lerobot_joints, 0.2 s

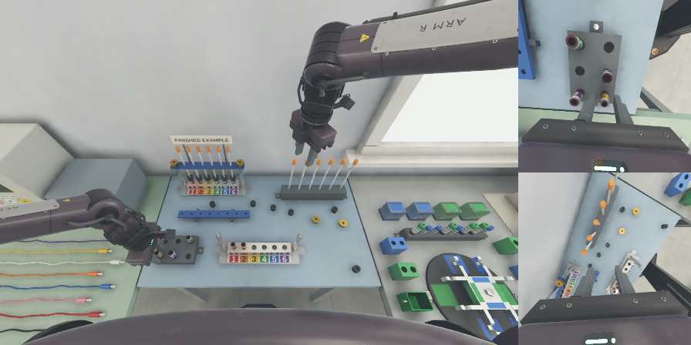R joints 127 21 -130 96 -61 31 -140, 515 -124 1162, 0 1 -100, -86 -50 0, 38. L joints 85 71 -126 114 -52 -17 -143, 331 325 901, 0 0 -100, -100 0 0, 33. Torso joints 879. Base. Head 0 52. Camera 132 2 1583, 61 0 -79, 0 -100 0
{"right_j1.pos": 127.2, "right_j2.pos": 21.3, "right_j3.pos": -130.3, "right_j4.pos": 96.0, "right_j5.pos": -61.1, "right_j6.pos": 31.4, "right_j7.pos": -139.8, "right_grip.pos": 34, "left_j1.pos": 84.6, "left_j2.pos": 70.9, "left_j3.pos": -126.0, "left_j4.pos": 113.7, "left_j5.pos": -51.9, "left_j6.pos": -17.2, "left_j7.pos": -142.7, "left_grip.pos": 30, "t1.pos": 879.2, "forward.pos": 0.0, "left.pos": 0.0, "turn_left.pos": 0.0, "pan.pos": 0.0, "tilt.pos": 52.0}

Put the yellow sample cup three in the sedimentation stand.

{"right_j1.pos": 127.2, "right_j2.pos": 21.3, "right_j3.pos": -130.4, "right_j4.pos": 96.0, "right_j5.pos": -61.1, "right_j6.pos": 31.4, "right_j7.pos": -139.8, "right_grip.pos": 34, "left_j1.pos": 84.7, "left_j2.pos": 71.0, "left_j3.pos": -126.0, "left_j4.pos": 113.8, "left_j5.pos": -51.9, "left_j6.pos": -17.2, "left_j7.pos": -142.7, "left_grip.pos": 15, "t1.pos": 879.1, "forward.pos": 0.0, "left.pos": -0.1, "turn_left.pos": 0.0, "pan.pos": 0.0, "tilt.pos": 52.0}
